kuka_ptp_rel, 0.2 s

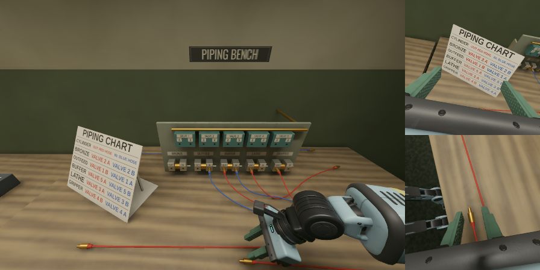R joints 108 60 -107 133 83 -48 -13, 351 -139 931, 5 50 -86, 100 -8 1, 34. L joints 82 129 -45 123 121 -42 -5, 359 516 1252, 83 -9 -55, -11 -99 0, 110. Torso joints 459. Base. Camera 171 0 1402, 87 0 -49, 0 -100 0

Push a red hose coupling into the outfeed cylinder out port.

R: PTP_REL {A1 -2.98, A2 0.50, A3 -1.41, A4 -0.39, A5 -2.02, A6 1.80, A7 -3.70}
